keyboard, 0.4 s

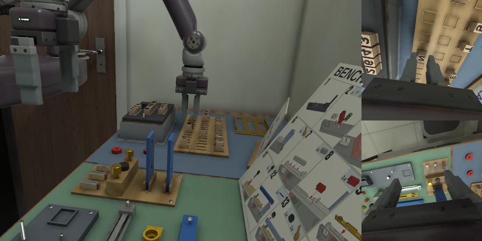R -210 93 427, 0 100 0, 14 0 99, 94. L 41 230 787, -1 100 0, 99 1 -13, 24. Base. Camera 292, 2 30 95, 100 -5 0

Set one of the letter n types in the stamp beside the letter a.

L> f4 s1
